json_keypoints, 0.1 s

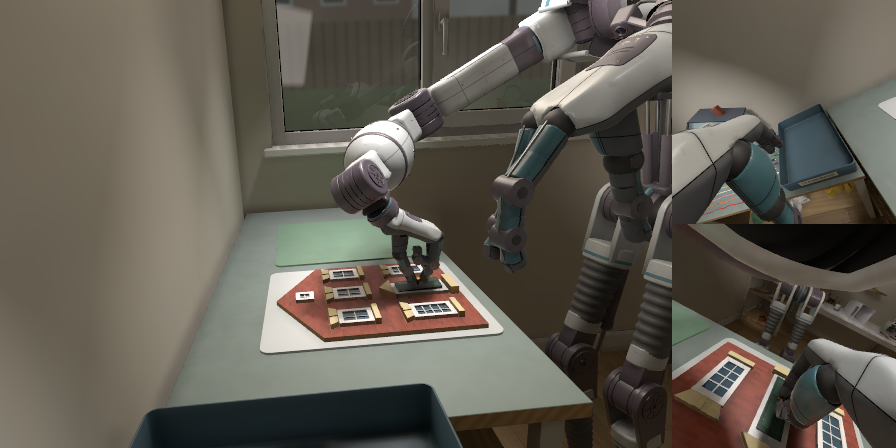R 553 -36 50, -8 -13 -99, -98 20 6, 0, tips 21 46 153, 24 73 155, 9 56 78. L 675 484 298, 2 0 -100, -100 0 -2, 119, tips 21 13 152, 30 -130 154, 6 -130 154. Base. Camera 977 781 418, -28 -92 -26, -95 30 -5
{"right": {"points": [562.4, -21.3, 168.4, 562.4, -38.4, 49.1, 542.8, -34.4, 50.3], "thumb": [21.5, 45.8, 153.3], "index": [24.0, 72.8, 154.7], "middle": [8.7, 55.9, 78.3]}, "left": {"points": [671.9, 483.9, 418.3, 605.1, 483.6, 296.8, 744.1, 483.7, 299.9], "thumb": [21.4, 13.5, 151.9], "index": [30.0, -129.6, 153.6], "middle": [5.8, -130.1, 154.5]}, "base": [0.0, 0.0, 0.000]}

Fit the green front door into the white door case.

{"right": {"points": [558.2, -17.9, 166.9, 561.7, -35.3, 47.8, 541.8, -31.4, 48.3], "thumb": [22.4, 52.6, 151.4], "index": [25.0, 66.2, 153.0], "middle": [8.7, 55.9, 78.1]}, "left": {"points": [671.4, 483.9, 418.6, 604.7, 483.6, 297.1, 743.6, 483.7, 300.2]}, "base": [0.1, 0.0, 0.000]}
